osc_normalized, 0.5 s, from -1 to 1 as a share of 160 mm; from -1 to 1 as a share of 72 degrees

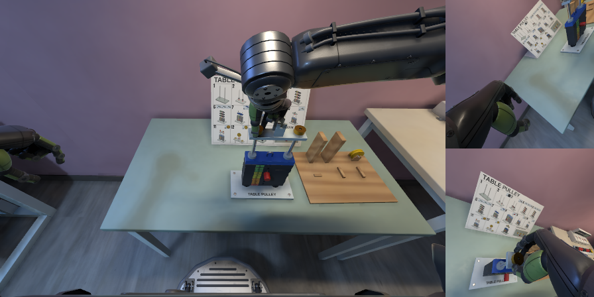R 424 -89 295, 0 1 -100, 88 -47 0, 20, tips 13 29 124, 24 64 125, 6 64 124, -10 41 57, -22 41 51. L 311 397 276, 0 -1 -100, -90 43 -1, 23, tips 15 -20 125, 15 -74 125, 6 -43 74, -10 -40 66, -21 -39 60. Base. Head 0 49. Camera 98 2 585, 66 0 -75, 0 -100 0

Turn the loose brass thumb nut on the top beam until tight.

[0.003, 0.002, -0.001, -0.004, -0.003, 0.230, 0.37, -0.010, -0.091, 0.016, 0.006, 0.060, 0.009, 0.000, 0.049, 0.010, 0.000, 0.000, 0.000, -0.002, -0.001, 0.006, 0.002, 0.000, -0.001, 0.000, 0.000, 0.000, 0.52, 0.000, 0.000, 0.000, 0.000, 0.000, 0.000, 0.000, 0.000, 0.000, 0.000, 0.000, 0.000, 0.000, 0.000, 0.000, 0.000, 0.000, 0.000, 0.000, 0.000]
